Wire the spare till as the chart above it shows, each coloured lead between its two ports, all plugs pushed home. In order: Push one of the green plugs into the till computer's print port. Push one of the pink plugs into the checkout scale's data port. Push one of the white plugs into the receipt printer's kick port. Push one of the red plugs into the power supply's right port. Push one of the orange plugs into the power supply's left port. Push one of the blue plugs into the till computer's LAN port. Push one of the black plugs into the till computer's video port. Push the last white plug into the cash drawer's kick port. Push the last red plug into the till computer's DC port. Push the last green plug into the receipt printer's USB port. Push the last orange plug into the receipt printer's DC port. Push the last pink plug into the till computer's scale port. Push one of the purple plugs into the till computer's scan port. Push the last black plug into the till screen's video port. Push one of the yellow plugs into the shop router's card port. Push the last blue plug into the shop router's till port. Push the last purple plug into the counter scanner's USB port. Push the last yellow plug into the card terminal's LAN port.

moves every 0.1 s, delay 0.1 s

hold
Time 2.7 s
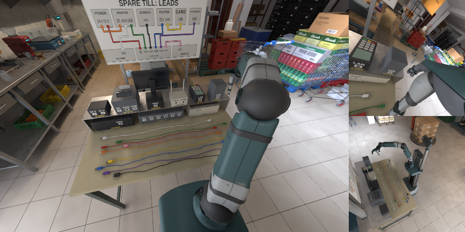C545 R590601413499600500538500592096t515488623i521606624m504606625e550542302 E488545

E508495
E524485
E537475
E537476
hold
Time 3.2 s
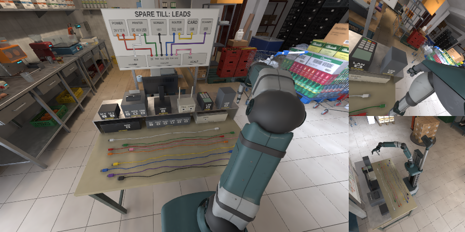C542 R607603402499600500547500588096t515488623i521606624m504606625e557543296 E493542

hold
hold
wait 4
Rm500499500
Ri498500500m500485500
Ri496500500m500453485
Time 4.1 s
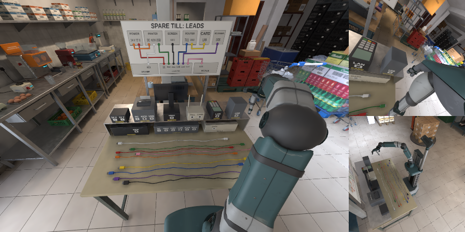C540 R618603395499600500553500585096t515488623i521606624m504606625e561544292 E497539

Ri495500500m501444465
Rm502456453
Ri498500500m502481463
hold
hold
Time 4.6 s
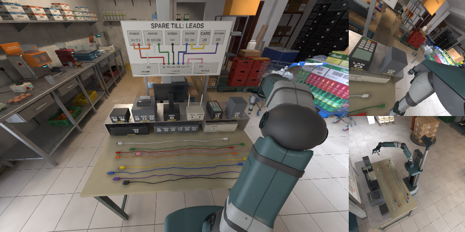C540 R618603395499600501553500585071t515488623i516604624m506545581e561544292 E497539

hold
R493510497498496499500t500511501i499489501m500500499
R484520495496492498500
R475529493495489496500t500514501i500487501
R468534492495486495500t500512500i500488500
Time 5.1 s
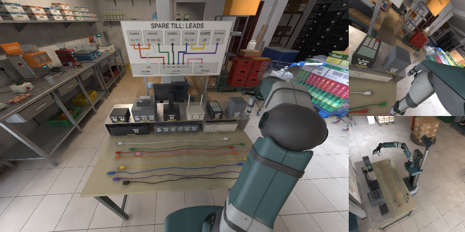C540 R615608394501600498548502588059t515496624i515596625m506544575e560543292 E497539

R464536491496485495500t500513500i500487500
R462535492496484495500t500513500i500488500
R461533493497484495500t500512500i500488500
R460532493498484494500t500511500i500488500
R458530493498483494500t500509500i500495500
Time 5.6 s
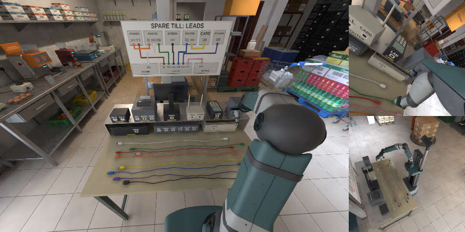C540 R597626389512599492522505597032t515514624i515578625m506544574e555541289 E497539

R457529492499483494500t500503500i500495500
R457528492500484494500t501505499i501491499m500500499
R457526491501484494500t500502500i500497500m500499500
R456524490501484494500t501510498i501491498m500500499
R456522489502484494500t499500500i499503500m500500501
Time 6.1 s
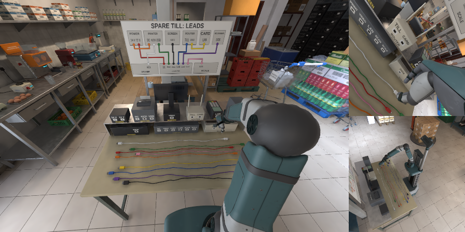C540 R576641385526597497492505600017t516523624i516567625m506544574e549540287 E497539

R457521489503484494500
R457520487503484494500t499496501i499505501
R457518486503484495500
R458516485504484495500
R459514483505484495500
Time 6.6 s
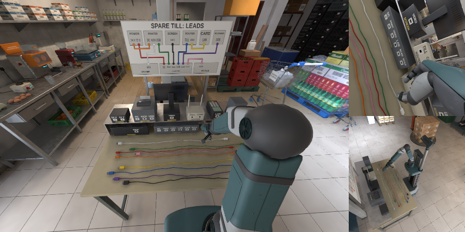C540 R555652379536593511463503593018t515524624i515569625m506544575e544539285 E497539

R461513483505485495500
R468510485504488496500
R477507489503491497500
R487503494502495499500
R494501498
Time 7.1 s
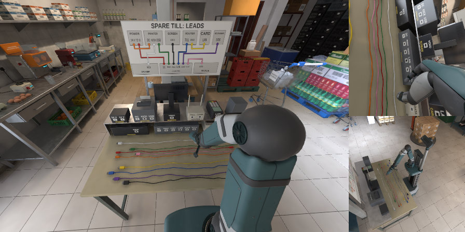C540 R538658372539588528442500582018t515523624i515570625m506544575e540538284 E497539

hold
hold
hold
B499500497
B498500491
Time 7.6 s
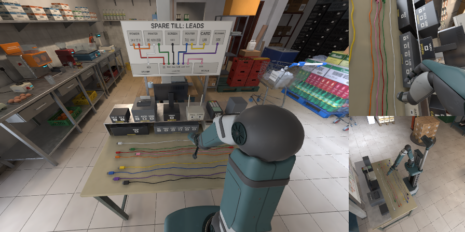C540 R537658371538588529441499581018t515523624i515570625m506544575e540538284 E497539

B497500484
B496500477
B495500471
R501500500 B494500464
B493500458
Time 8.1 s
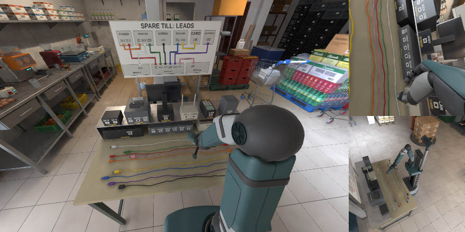C540 R537658371538588529441499581018t515523624i515570625m506544575e539538284 E497539

B491500453
B490500448
B489501442
B489501437
R501500500 B488501433
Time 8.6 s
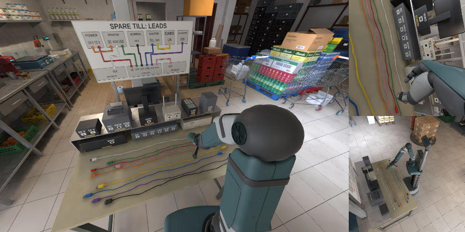C540 R537658371539588529441500581018t515523624i515570625m506544575e539538285 E497539

B487501429
B486501425
R501499500500500500500 B486501422
B486501420
B485501417
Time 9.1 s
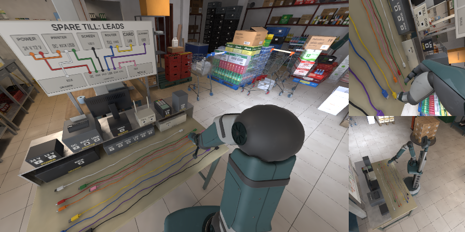C540 R537658371539588528441500581018t515523624i515570625m506544575e539538285 E497539

B484501416
B484501414
B484502413
B484502413
B485502414
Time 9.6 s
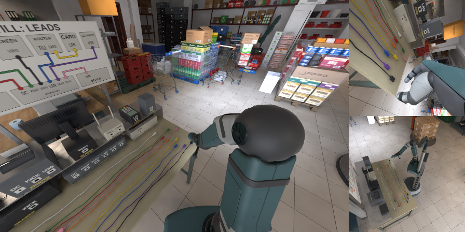C540 R537658371539588528441500581018t515523624i515570625m506544575e539538285 E497539

B485502415
B485502416
B485502419
B485501421
B486501424
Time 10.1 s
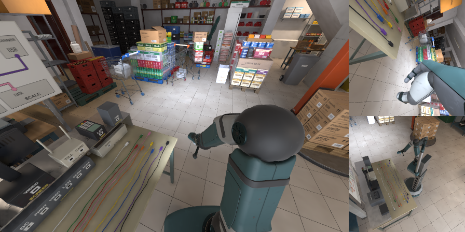C540 R537658371539588528441500581018t515523624i515570625m506544575e539538285 E497539

B487501427
B487501430
R500500500 B488501434
B489501439
B490501444
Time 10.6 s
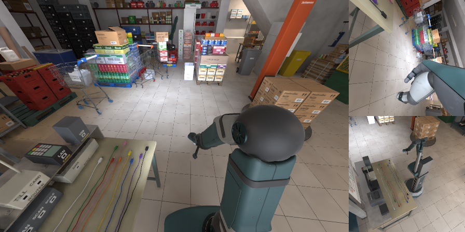C540 R537658372539588529441500581018t515523624i515570625m506544575e539538285 E497539

B491501449
R500500500 B492501454
B493501460
B494501466
R500500500 B495501473
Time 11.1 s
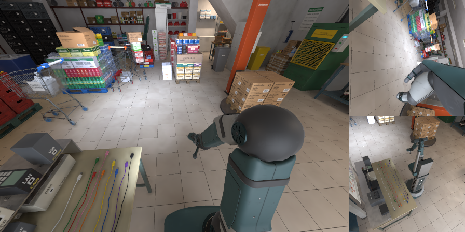C540 R537658372539588528441500581018t515523624i515570625m506544575e539538284 E497539

B496501479
B498501486
R499500500 B499501492
B499501497
B495501499
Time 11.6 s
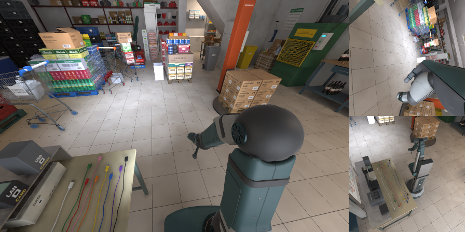C540 R537658371538588529441500581018t515523624i515570625m506544575e540538284 E497539

B490501501
B485501502
B480501504
B474500505
B469500507
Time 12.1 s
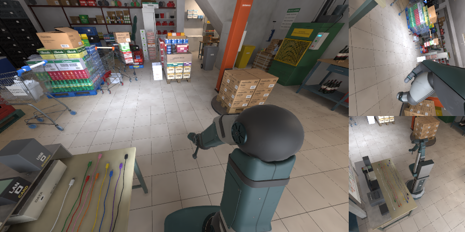C540 R537658371538588528441500581018t515523624i515570625m506544575e540538285 E497539

B464500507
B459500506
B455500507
B451499507
B447499507
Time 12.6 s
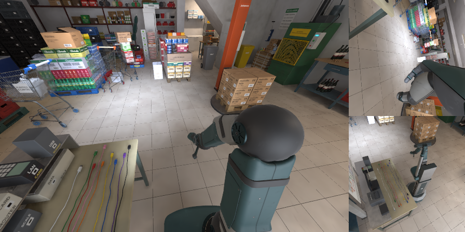C540 R537658371538588528441500581018t515523624i515570625m506544575e540538287 E497539

B443499505
B439499504
B436499504
B433499504
B431499503
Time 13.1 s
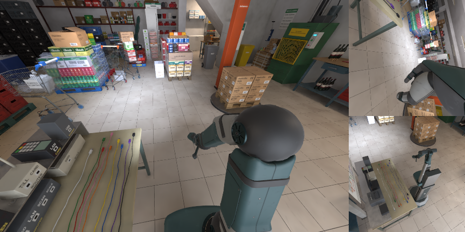C540 R537658371538588529441500581018t515523624i515570625m506544575e540538288 E497539

B429499502
B427499501
B425499501
B425499501
B424499500
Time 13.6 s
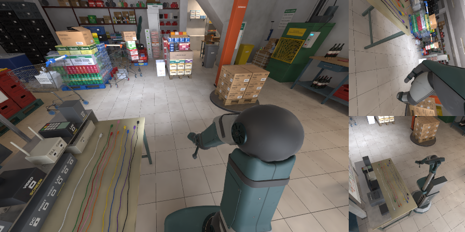C540 R537658372538588529441500581018t515523624i515570625m506544575e540538288 E497539

B424499500
B424499499
B424499499
B425500499
B427500499
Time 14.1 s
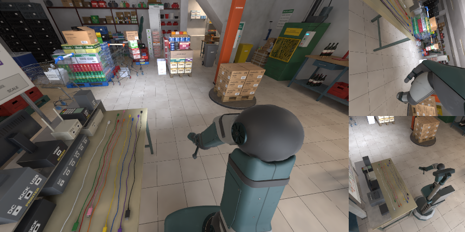C540 R537658372538588529441499581018t515523624i515570625m506544575e540538288 E497539

B428500501
B430499502
B433499501
B435500499
B438500499
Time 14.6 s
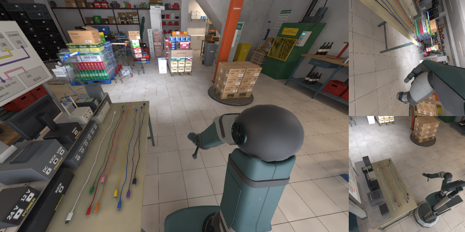C539 R537658372538588529441499581018t515523624i515570625m506544575e540538288 E497539

B442500501
B446500501
B449500500
B453500501
B458500501
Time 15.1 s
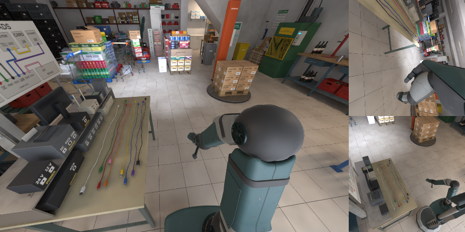C540 R537658372538588529441499581018t515523624i515570625m506544575e540538287 E497539

B463500501
B467500501
B472500501
B477500500
B483500500
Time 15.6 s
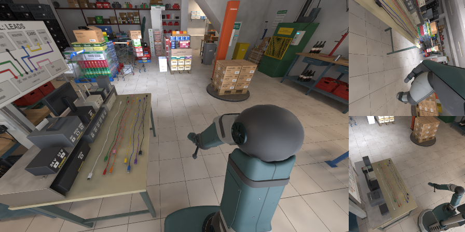C539 R537658372538588529441499581018t515523624i515570625m506544575e540538286 E497539

B488500500
B494500501
B499500503
B503500509
B508500520
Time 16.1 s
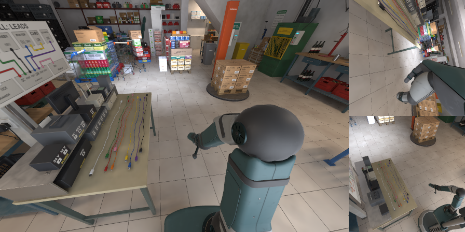C540 R537658372538588529441499581018t515523624i515570625m506544575e540538284 E497539

B512500531
R499500500 B516500541
B520501551
R499500500 B524501560
B527501566
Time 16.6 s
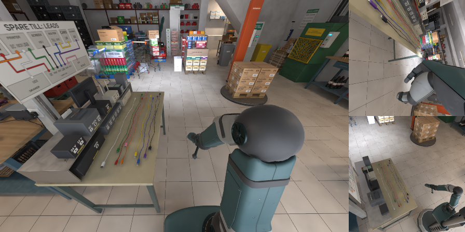C540 R536658371538588529441499581018t515523624i515570625m506544575e541538283 E497539

B529502571
B531502578
R499500500 B532502580
B533502582
R499500500500499500500 B534503583
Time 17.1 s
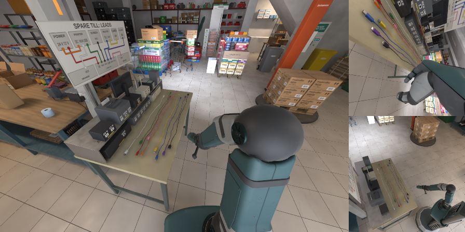C540 R536658371538588529441499581018t515523624i515570625m506544575e541538282 E497539

B533503582
R500500500500500500500 B532503579
B530502574
B528502568
B525502562
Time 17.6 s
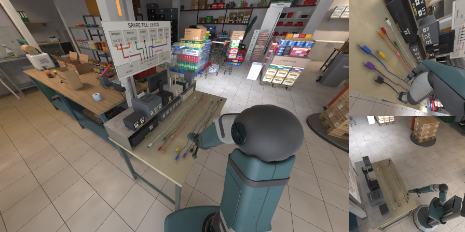C540 R536658371538588529441500581018t515523624i515570625m506544575e541538283 E497539

B522502554
B519501544
B515501534
R501500500 B510501525
B506501515
